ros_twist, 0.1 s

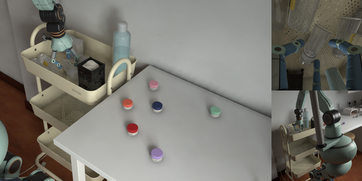R 457 6 23, 19 -8 -98, 90 -39 20, 64, tips 0 -40 147, 35 20 147, -35 20 147. Base. Camera -433 -831 821, 69 37 -62, 52 -85 6

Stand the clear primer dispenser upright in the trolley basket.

twist: {linear: {x: -0.020, y: -0.027, z: 0.056}, angular: {x: 0.19, y: 0.00, z: -1.04}}
gripper: {position: 0.064}
thumb: {thumb_x: 0.000, thumb_y: 0.000, thumb_z: 0.000}
index: {index_x: 0.000, index_y: 0.000, index_z: 0.000}
middle: {middle_x: 0.000, middle_y: 0.000, middle_z: 0.000}
cmd_vel: {linear: {x: 0.000, y: 0.000}, angular: {z: 0.00}}
